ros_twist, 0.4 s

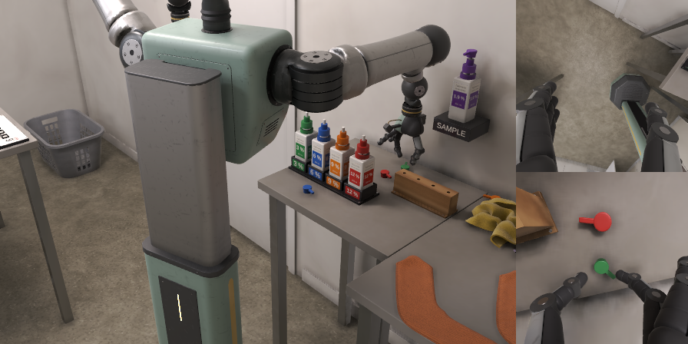R 639 -282 905, 0 1 -100, 50 87 1, 42, tips 0 -31 145, 23 103 129, 0 28 147, -23 103 129. L 442 427 1157, 0 0 -100, 0 -100 0, 126, tips 0 76 145, 23 -74 147, 0 -74 147, -23 -74 147. Base. Camera -917 -717 1720, 74 47 -48, 53 -85 -3

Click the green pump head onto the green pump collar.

right_twist: {linear: {x: -0.001, y: 0.000, z: -0.068}, angular: {x: 0.00, y: 0.00, z: 0.00}}
right_gripper: {position: 0.030}
right_thumb: {thumb_x: 0.000, thumb_y: 0.016, thumb_z: 0.000}
right_index: {index_x: 0.000, index_y: 0.000, index_z: 0.000}
right_middle: {middle_x: 0.000, middle_y: -0.020, middle_z: 0.000}
right_ring: {ring_x: 0.000, ring_y: 0.000, ring_z: 0.000}
left_twist: {linear: {x: 0.000, y: 0.000, z: 0.000}, angular: {x: 0.00, y: 0.00, z: 0.00}}
left_gripper: {position: 0.126}
left_thumb: {thumb_x: 0.000, thumb_y: 0.000, thumb_z: 0.000}
left_index: {index_x: 0.000, index_y: 0.000, index_z: 0.000}
left_middle: {middle_x: 0.000, middle_y: 0.000, middle_z: 0.000}
left_ring: {ring_x: 0.000, ring_y: 0.000, ring_z: 0.000}
cmd_vel: {linear: {x: 0.000, y: 0.000}, angular: {z: 0.000}}
